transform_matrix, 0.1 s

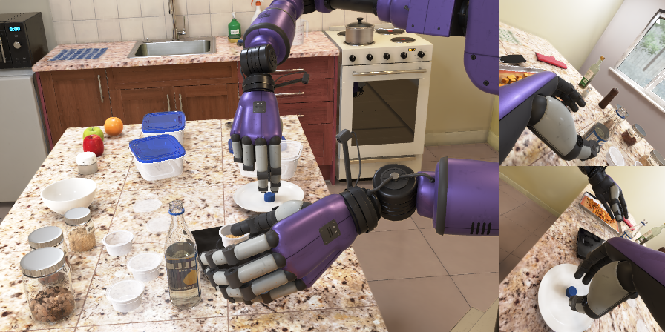R 578 -561 70, 0 0 -100, 75 66 0, 46, tips 26 46 218, 41 118 219, 11 118 219, -17 71 109, -38 70 97. L 990 -289 163, 33 -87 -38, -93 -36 1, 100, tips 26 -18 217, 37 -145 220, 7 -145 219, -22 -146 213, -48 -149 191. Camera 1606 408 740, -64 -65 -41, -70 71 -4
right matrix: -0.661 0.750 0.003 0.578 0.750 0.661 -0.002 -0.561 -0.003 0.000 -1.000 0.070; gripper: 0.046; thumb: 0.026 0.046 0.218; index: 0.041 0.118 0.219; middle: 0.011 0.118 0.219; ring: -0.017 0.071 0.109; little: -0.038 0.070 0.097
left matrix: 0.138 -0.935 0.327 0.990 -0.351 -0.355 -0.867 -0.289 0.926 0.005 -0.377 0.163; gripper: 0.100; thumb: 0.026 -0.018 0.217; index: 0.037 -0.145 0.220; middle: 0.007 -0.145 0.219; ring: -0.022 -0.146 0.213; little: -0.048 -0.149 0.191

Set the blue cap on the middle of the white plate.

right matrix: -0.662 0.750 -0.002 0.577 0.750 0.662 -0.002 -0.562 0.000 -0.003 -1.000 0.104; index: 0.041 0.118 0.220; ring: -0.017 0.071 0.113; little: -0.037 0.067 0.102
left matrix: 0.140 -0.934 0.327 0.990 -0.352 -0.356 -0.866 -0.289 0.925 0.006 -0.379 0.163; middle: 0.007 -0.145 0.220; ring: -0.022 -0.146 0.212
